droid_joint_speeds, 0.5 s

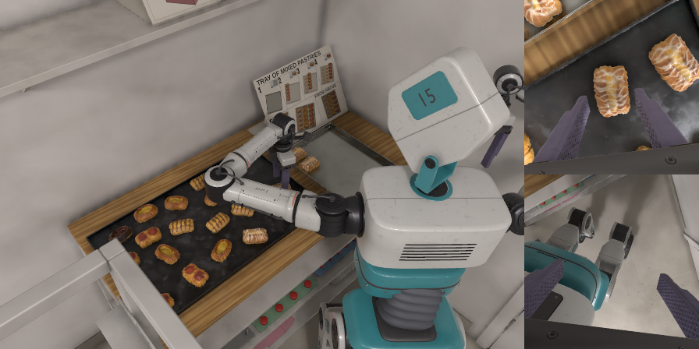R joints 149 52 -103 120 -31 98 -118, 240 -170 314, -15 13 -98, 15 -98 -16, 128. L joints 83 71 -81 113 -91 93 -29, 408 345 63, 1 0 -100, -94 -34 0, 63. Torso joints 311. Base. Camera -651 423 1183, 70 -1 -72, -1 -100 0

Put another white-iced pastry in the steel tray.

[0.00, 0.00, 0.00, 0.00, 0.00, 0.00, 0.00, 0.00, -0.15, -0.03, -0.07, -0.02, -0.13, -0.16, -0.04, 0.51, 0.000, 0.000, 0.000, 0.000]
